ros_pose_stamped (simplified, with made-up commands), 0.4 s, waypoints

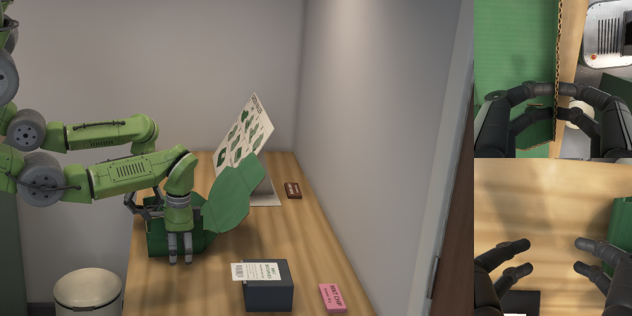R 474 -159 73, 2 4 -100, 15 99 4, 55, tips 18 -36 137, 18 35 136, -18 36 137, -18 -36 136. L 446 137 47, 0 -11 -99, -99 13 -1, 0, tips 19 9 129, 18 -5 129, -18 -6 130, -18 9 130. Base. Camera 161 -1429 861, 31 87 -37, 95 -32 4
right_pose: {position: {x: 0.4742, y: -0.1590, z: 0.0728}, orientation: {x: 0.074, y: 0.997, z: 0.019, w: 0.007}}
right_gripper: {position: 0.0551}
right_thumb: {thumb_x: 0.0183, thumb_y: -0.0358, thumb_z: 0.1366}
right_index: {index_x: 0.0184, index_y: 0.0353, index_z: 0.1361}
right_middle: {middle_x: -0.0184, middle_y: 0.0360, middle_z: 0.1366}
right_ring: {ring_x: -0.0184, ring_y: -0.0361, ring_z: 0.1358}
left_pose: {position: {x: 0.4457, y: 0.1367, z: 0.0472}, orientation: {x: 0.660, y: -0.749, z: 0.040, w: 0.039}}
left_gripper: {position: 0.0000}
left_thumb: {thumb_x: 0.0189, thumb_y: 0.0091, thumb_z: 0.1291}
left_index: {index_x: 0.0184, index_y: -0.0053, index_z: 0.1292}
left_middle: {middle_x: -0.0184, middle_y: -0.0057, middle_z: 0.1296}
left_ring: {ring_x: -0.0184, ring_y: 0.0088, ring_z: 0.1301}
base: {forward: 0.0000, left: 0.0000, turn_left: 0.000}

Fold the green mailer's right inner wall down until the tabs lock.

right_pose: {position: {x: 0.4843, y: -0.0911, z: 0.0956}, orientation: {x: 0.077, y: 0.978, z: 0.193, w: 0.035}}
right_gripper: {position: 0.0570}
right_thumb: {thumb_x: 0.0182, thumb_y: -0.0359, thumb_z: 0.1366}
right_index: {index_x: 0.0184, index_y: 0.0374, index_z: 0.1361}
right_middle: {middle_x: -0.0184, middle_y: 0.0363, middle_z: 0.1366}
right_ring: {ring_x: -0.0184, ring_y: -0.0363, ring_z: 0.1358}
left_pose: {position: {x: 0.4458, y: 0.1362, z: 0.0467}, orientation: {x: 0.659, y: -0.750, z: 0.039, w: 0.038}}
left_gripper: {position: 0.0003}
left_thumb: {thumb_x: 0.0188, thumb_y: -0.0001, thumb_z: 0.1240}
left_index: {index_x: 0.0184, index_y: 0.0178, index_z: 0.1076}
left_middle: {middle_x: -0.0184, middle_y: 0.0170, middle_z: 0.1088}
left_ring: {ring_x: -0.0184, ring_y: -0.0147, ring_z: 0.1136}
base: {forward: -0.0001, left: -0.0001, turn_left: -0.001}
